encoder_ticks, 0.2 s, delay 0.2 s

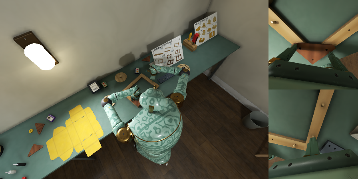R joints 92 61 -84 106 -130 106 -33, 503 -321 845, 0 0 -100, 68 -73 0, 0. L joints 102 5 -100 103 -123 97 28, 402 -44 831, 0 0 -100, -66 -75 0, 108. Torso joints 220. Base. Camera -107 198 1999, 47 -21 -86, -53 -84 -9
3100,2745,1093,3252,569,3258,1678,0,3213,2105,915,3224,651,3153,2365,108,220,0,0,2048

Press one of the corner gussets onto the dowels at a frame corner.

3099,2745,1093,3252,569,3258,1678,1,3194,2106,921,3220,627,3161,2472,108,220,0,0,2048
